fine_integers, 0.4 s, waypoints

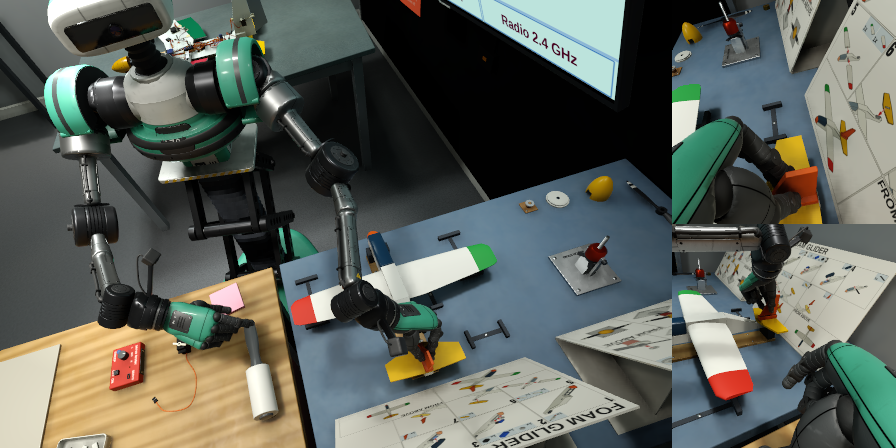R 522 151 153, -32 47 -83, 56 79 23, 39, tips 15 10 124, 15 84 125, 6 44 74, -10 41 65, -21 39 59. L 617 525 98, 36 10 -93, 40 -91 6, 1, tips 15 -37 125, 24 -51 126, 6 -55 125, -10 -43 56, -22 -42 51. Base. Camera 851 443 861, -60 -8 -79, 5 99 -14
52154,15121,15309,-7192,-25359,-5212,3931,1468,950,12429,1491,8393,12530,611,4370,7391,-969,4063,6546,-2119,3920,5931,61701,52499,9830,-29973,-6511,-5883,84,1462,-3719,12464,2363,-5094,12581,598,-5511,12504,-1004,-4337,5567,-2174,-4183,5112,0,0,0

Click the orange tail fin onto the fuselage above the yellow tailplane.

52195,15132,15285,-7194,-25358,-5203,3893,1487,996,12417,1496,8394,12513,612,4322,7330,-973,4070,6505,-2093,3921,5933,61746,52552,8331,-29974,-6503,-5861,0,2025,-7250,10658,1997,-3766,11974,508,-4098,11696,-1004,-4287,5717,-2118,-4141,5147,1,-12,-3
